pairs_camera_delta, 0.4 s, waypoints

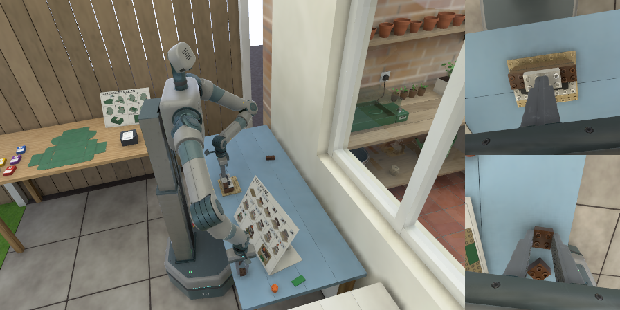R 49 566 1465, 7 79 61, -97 18 -13, 30. L -57 130 1910, 7 79 61, -25 -58 78, 0. Base. Camera 1358, -7 -79 -60

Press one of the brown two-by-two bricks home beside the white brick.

R: position x=-6 y=-41 z=+0 rotation rx=-0.1 ry=+0.0 rz=-0.2 grip=-30 | L: position x=+22 y=-26 z=-12 rotation rx=+0.1 ry=-0.5 rz=+0.3 grip=+40 | base forward=+0 left=+0 turn_left=+0.0
